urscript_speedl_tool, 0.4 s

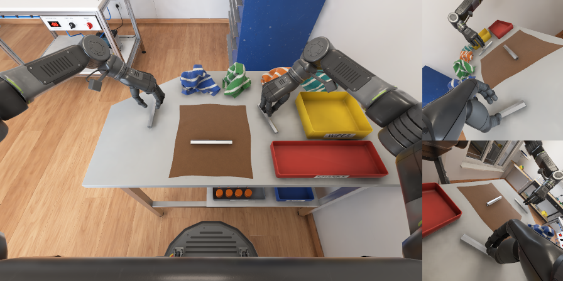R 210 510 439, 0 100 0, -96 0 -28, 0, tips 15 42 124, 24 50 125, 6 50 125, -10 42 60, -22 40 55. L -214 495 460, 1 100 0, -100 1 -7, 28, tips 15 -25 124, 24 -68 126, 7 -68 125, -10 -40 66, -22 -39 60. Base. Head 0 55. Camera 553, 0 85 53, 100 0 0

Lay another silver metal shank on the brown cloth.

speedl(in_tool([0.000, 0.000, 0.000, 0.00, 0.00, 0.00]), a=5) # right
rq_move(254) # right
set_thumb([0.000, 0.000, 0.000]) # right
set_index([0.000, 0.000, 0.000]) # right
set_middle([0.000, 0.000, 0.000]) # right
set_ring([0.000, 0.000, 0.000]) # right
set_little([0.000, 0.000, 0.000]) # right
speedl(in_tool([-0.014, 0.019, 0.009, -0.01, 0.01, 0.19]), a=5) # left
rq_move(183) # left
set_thumb([0.000, 0.000, 0.000]) # left
set_index([0.000, 0.000, 0.000]) # left
set_middle([0.000, 0.000, 0.000]) # left
set_ring([0.000, 0.000, 0.000]) # left
set_little([0.000, 0.000, 0.000]) # left
set_base([0.000, 0.000, 0.000])
set_head([0.00, 0.00])
